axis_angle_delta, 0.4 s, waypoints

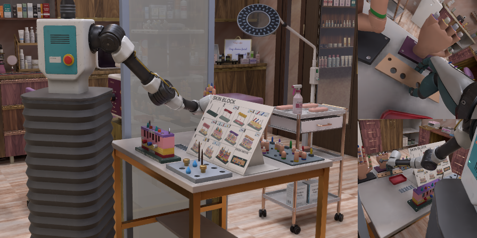R 456 -635 15, 1 -1 -100, 53 -85 1, 51, tips 15 12 124, 23 78 125, 6 78 125, -10 40 60, -21 39 54. Base. Camera -1979 -834 588, 97 18 -19, 18 -98 0

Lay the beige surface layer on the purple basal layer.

position: 0.0 -0.1 1.0; rotation: 0.29 -0.96 -0.03 0.5; gripper: 3.6; thumb: 0.1 1.9 -0.2; index: -0.1 -0.9 -0.1; middle: 0.0 -0.9 -0.2; ring: 0.0 0.1 -0.3; little: 0.0 0.1 -0.2
base: 0.0 0.0 0.0
